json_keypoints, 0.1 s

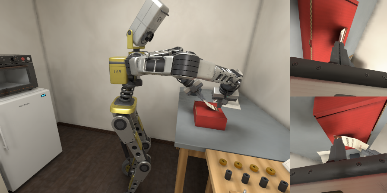R 522 -203 128, 13 51 -85, -97 24 0, 0. L 468 -101 131, 68 -18 -71, 69 -17 71, 0. Base. Camera 120 -931 418, -2 95 -32, 100 3 2
{"right": {"points": [506.2, -264.6, 229.6, 531.7, -205.2, 128.0, 512.3, -200.3, 127.9]}, "left": {"points": [385.6, -80.1, 215.5, 474.6, -103.2, 137.8, 460.8, -99.7, 123.5]}, "base": [0.0, 0.0, 0.000]}

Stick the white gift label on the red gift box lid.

{"right": {"points": [517.8, -239.5, 218.5, 543.8, -180.2, 117.0, 524.2, -175.3, 116.9]}, "left": {"points": [379.6, -78.2, 198.7, 468.5, -101.3, 120.7, 454.7, -97.8, 106.6]}}
